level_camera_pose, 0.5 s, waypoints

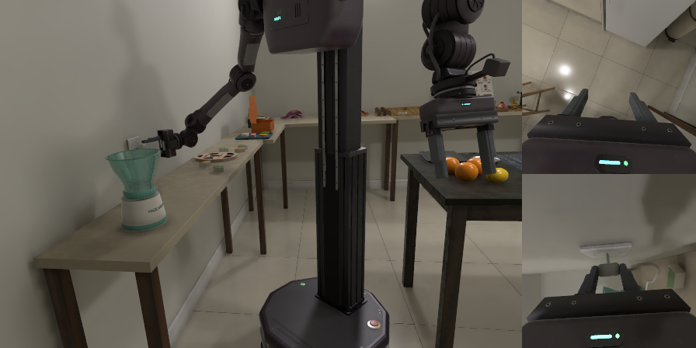R -461 225 1302, -62 0 -79, 0 100 1, 39. L 337 167 558, 4 94 -34, -99 -1 -13, 76. Base. Camera 383, -2 26 96, 100 6 0
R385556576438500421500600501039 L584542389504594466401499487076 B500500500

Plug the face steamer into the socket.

R382556576437500422500600500000 L585542389504594466401499487076
